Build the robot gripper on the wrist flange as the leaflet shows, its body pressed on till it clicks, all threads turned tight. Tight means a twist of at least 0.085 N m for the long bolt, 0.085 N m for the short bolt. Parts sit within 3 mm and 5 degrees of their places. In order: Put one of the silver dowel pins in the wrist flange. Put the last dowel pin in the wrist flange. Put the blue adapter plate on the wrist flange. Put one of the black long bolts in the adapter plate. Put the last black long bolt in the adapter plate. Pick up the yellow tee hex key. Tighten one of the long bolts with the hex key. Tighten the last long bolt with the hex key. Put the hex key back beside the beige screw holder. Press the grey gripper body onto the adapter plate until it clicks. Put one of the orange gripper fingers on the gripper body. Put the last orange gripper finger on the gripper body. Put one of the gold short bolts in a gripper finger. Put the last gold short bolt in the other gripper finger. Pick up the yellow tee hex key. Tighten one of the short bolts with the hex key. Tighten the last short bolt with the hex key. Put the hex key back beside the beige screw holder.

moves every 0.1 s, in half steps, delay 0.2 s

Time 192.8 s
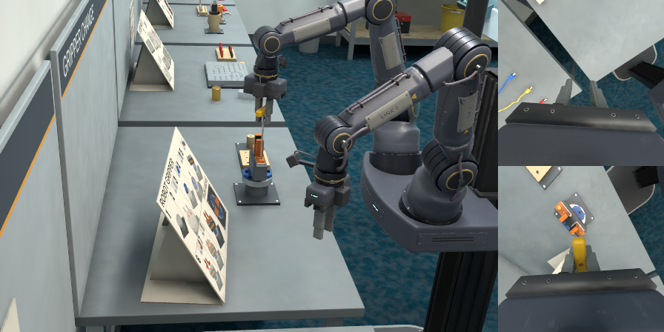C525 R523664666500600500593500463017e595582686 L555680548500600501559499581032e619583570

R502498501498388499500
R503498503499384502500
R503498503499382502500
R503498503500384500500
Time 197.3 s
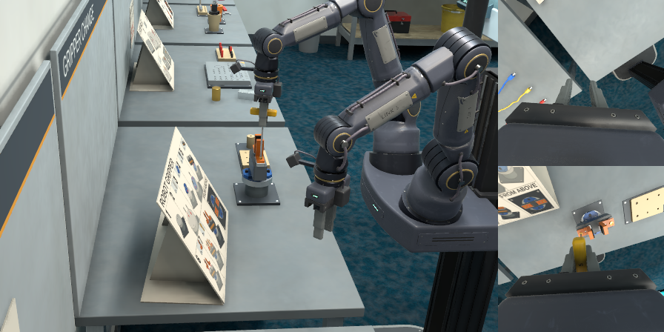C525 R523665666500600500526500597017e590582699 L555680548500600501559499581032e619583570

R502504501500622500500
R503504500500620500500
R503504503500622500500
R503504503500622500500
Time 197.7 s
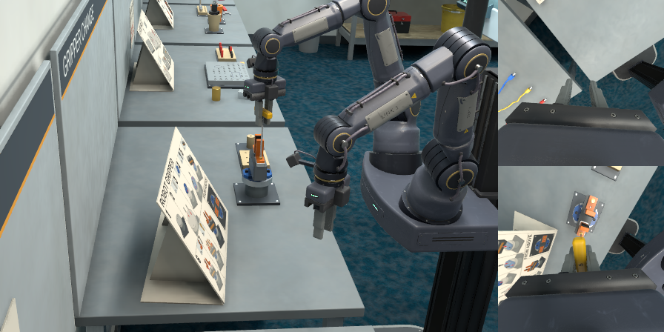C525 R523665666500600500591500542017e592581692 L555680548500600501559499581032e619583569

R503504503500624500500
R502502501500610500500
R502496501500562500500
R503488500500502500500
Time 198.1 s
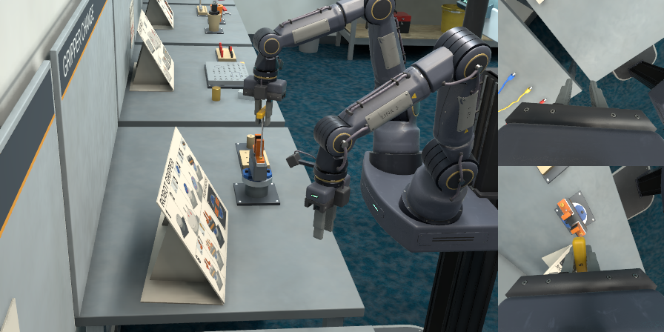C525 R523666666500600500590500456017e595582685 L555680548500600501559499581032e619583569

R504488501500446500500
R503494503499406502500
R500498503499388502500
R502498501500384500500
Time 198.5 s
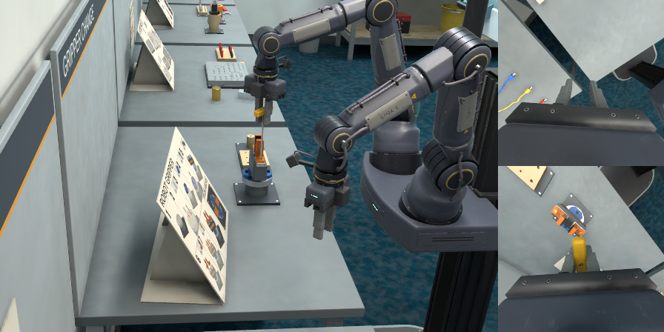C525 R523664666500600500585500448017e595582684 L555680547500600501559499581032e619583570

R503498503500386500500
R503498503500386500500
R503498503500386500500
R503498503500386500500
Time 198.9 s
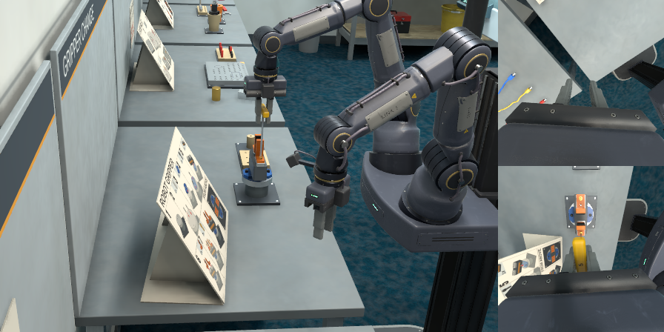C525 R523664666500600500598500519017e593581692 L555680548500600501559499581032e619583570

R502498501500382500500
R502500501500384500500
R502498501500386500500
R503498503500388500500
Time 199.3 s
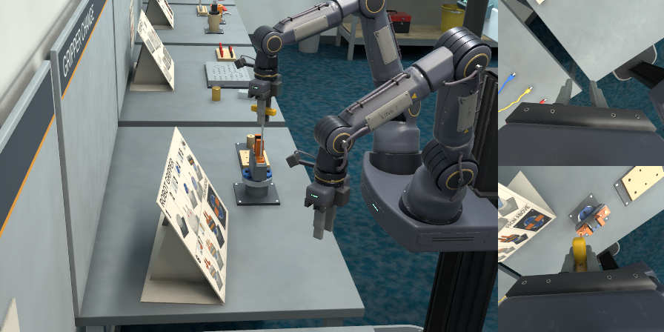C525 R523664666500600500539500592017e590582698 L555680548500600501559499581032e619583570

R503498503499384502500
R503500503500382500500
R502500501500386500500e491504513
R502498501500384500500
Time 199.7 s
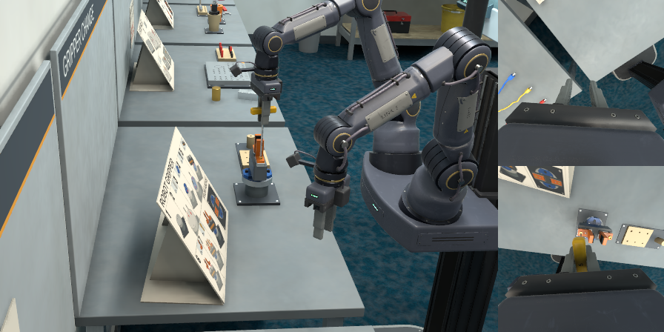C525 R523664666500600500456500590017e588583704 L555680548500600501559499581032e619583570

R502498501500384500500
R503498503500384500500
R502500501499384502500
R502498501499384502500
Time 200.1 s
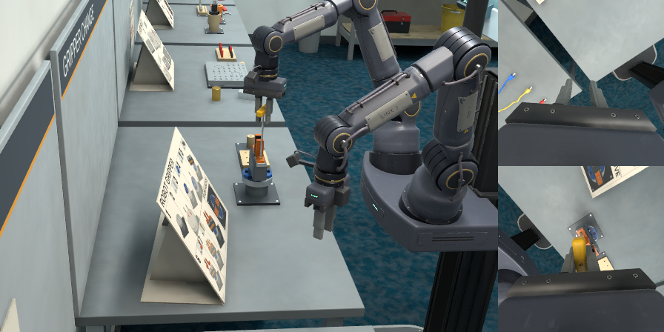C525 R523664666500600500403500525017e586584707 L555680548500600501559499581032e619583569

R502498501500384500500
R502498501502382501500
R502500501500384500500
R502500501500392500500
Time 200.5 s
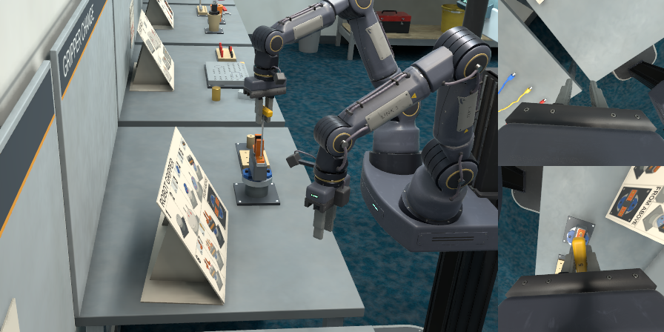C525 R523664666500600500418500443017e584585712 L555680548500600501559499581032e619583569

R502506501499434502500
R503510500499476502500
R503508503
hold
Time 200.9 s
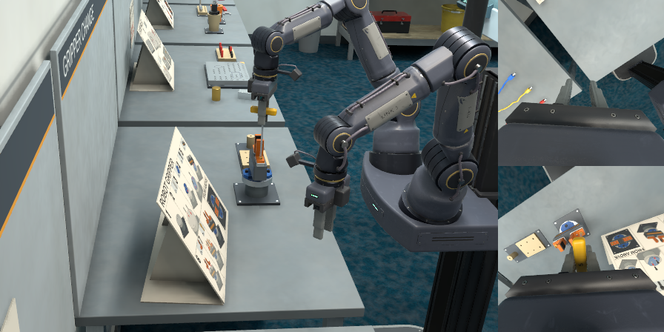C525 R523665666500600500476500403017e582587715 L555680548500600501559499581032e619583569

hold
R502502501500550500500
R502502501500600500500
R502502501500620500500
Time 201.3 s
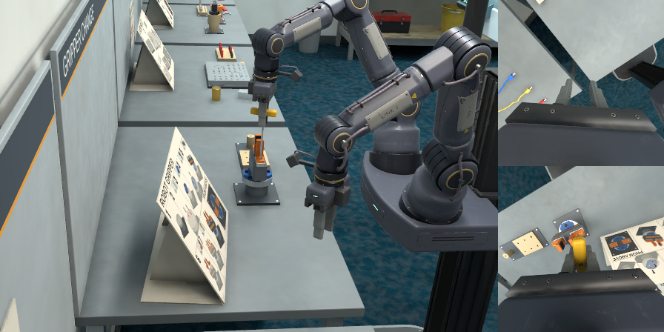C525 R523666666500600500478500402017e582587715 L555680548500600501559499581032e619583569

R503502503500622500500
R503502503500622500500
R503502503500620500500e512492473
R502502501500620500500
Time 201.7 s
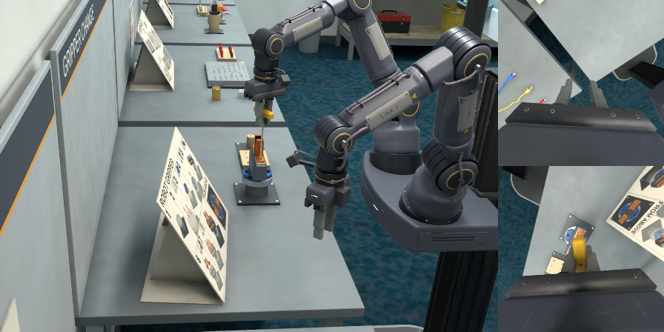C525 R523666666500600500415500447017e584585712 L555680548500600501559499581032e619583569

R503502500500622500500
R503502500500620500500
R502502501500620500500
R502502501498622499500
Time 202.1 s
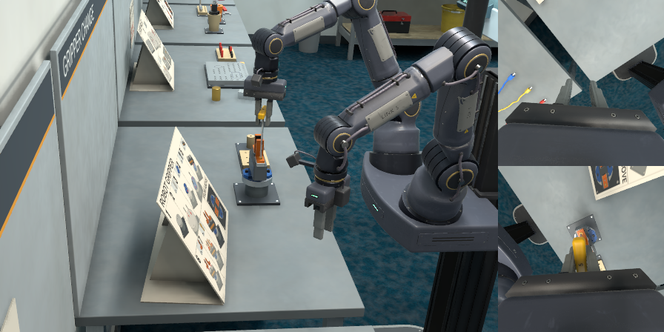C525 R523666666500600500406500533017e586584707 L555680548500600501559499581032e619583570

R503502503500622500500
R504502501500622500500
R503502500500622500500
R502502501500620500500
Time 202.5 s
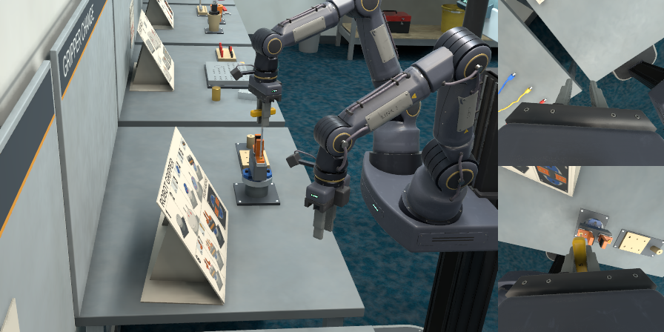C525 R523666666500600500466500594017e588583702 L555680548500600501559499581032e619583570

R502502501500622500500
R502502501499624502500e513496464
R502502501500622500500
R502502501500618500500
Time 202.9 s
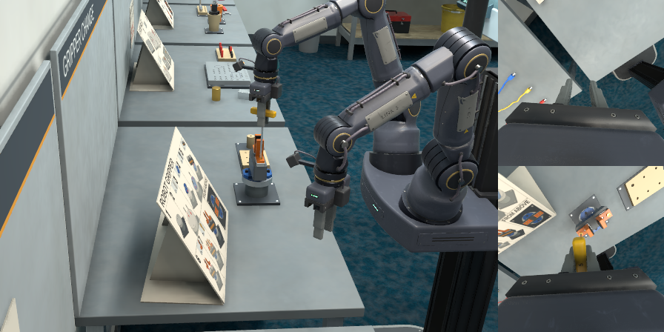C525 R523666666500600500551500586017e590582697 L555680548500600501559499581032e619583570

R502502501500622500500
R503502503500620500500
R503502503500620500500
R502504501500620500500
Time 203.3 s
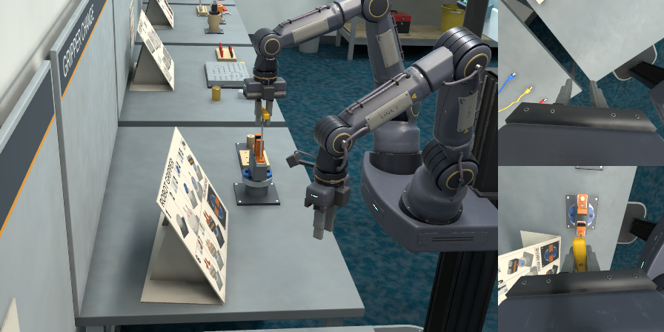C525 R523666666500600500599500514017e593581689 L555680548500600501559499581032e619583569

R503502500500614500500
R503494500
R503488500500502500500
R504488501499446502500
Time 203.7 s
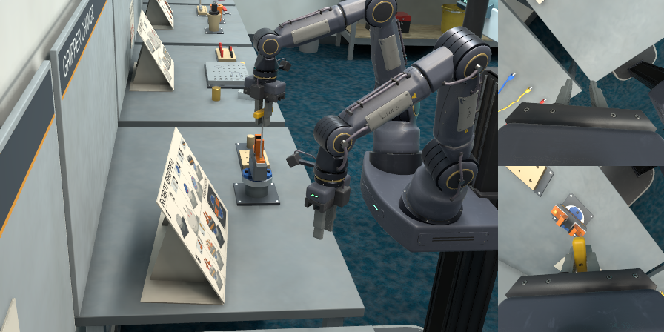C525 R522666666500600500574500433017e595582682 L555680548500600501559499581032e619583569

R503494503499404502500
R502498504500390500500
R502498501500384500500
R502498501500386500500
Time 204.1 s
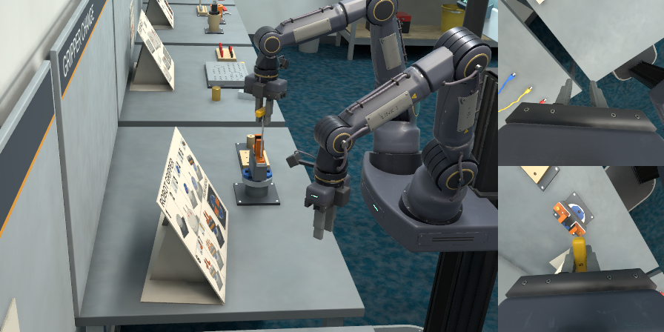C525 R523664666500600500591500459017e595581685 L555680548500600501559499581032e619583570

R503498503500388500500
R503498503500386500500
R503498503500386500500
R503498503500386500500
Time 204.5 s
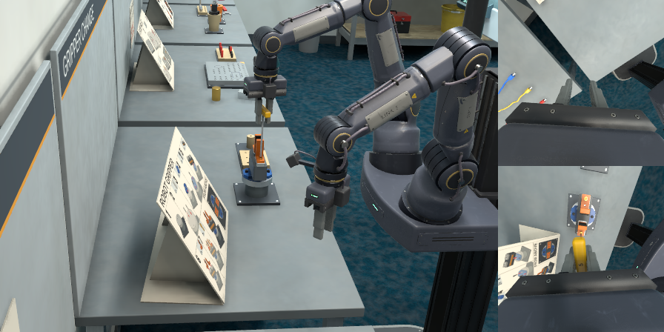C525 R523664666500600500590500543017e593581693 L555680548500600501559499581032e619583570

R502498501500386500500
R502500501500386500500
R502498501500384500500
R503498503500384500500
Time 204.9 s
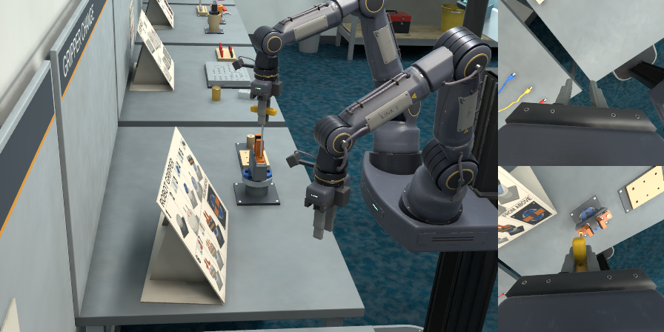C525 R523664666500600500526500597017e590582699 L555680548500600501559499581032e619583570

R503498503499384502500
R503500503500384500500e493504515
R502500501500384500500
R502498501500386500500
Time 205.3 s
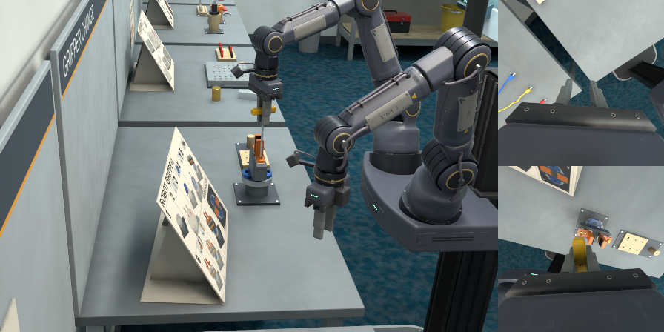C525 R523664666500600500444500583017e588583704 L555680548500600501559499581032e619583570

R500498503500386500500
R502498501499384502500
R502500501499386502500
R502498501502386501500
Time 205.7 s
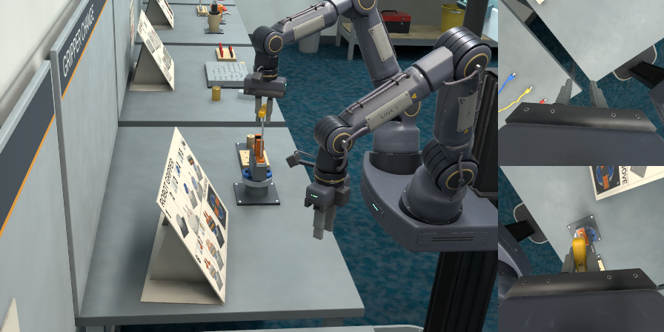C525 R523664666500600500400500510017e586584708 L555680548500600501559499581032e619583570

R502498501502384501500
R502498501500386500500
R503500503500396500500
R502506501500432500500
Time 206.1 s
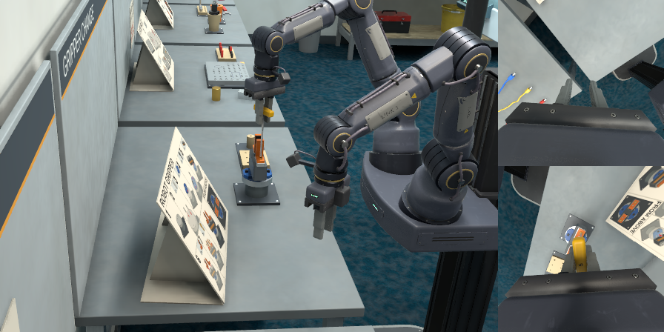C525 R523664666500600500421500439017e584586712 L555680548500600501559499581032e619583570

R503512500500476500500
R503510500
hold
hold
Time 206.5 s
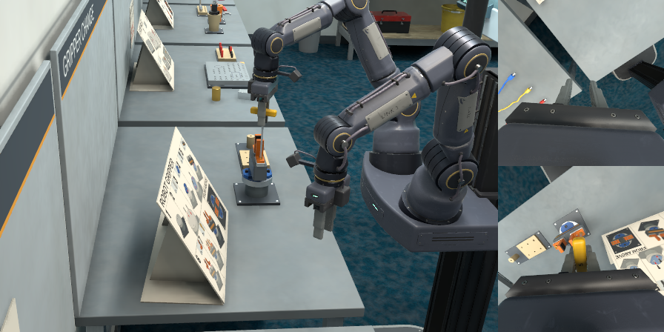C525 R523665666500600500471500404017e582587714 L555680548500600501559499581032e619583570

R503502503498546499500
R503502503498594499500
R503502503500612500500
R504502501500614500500
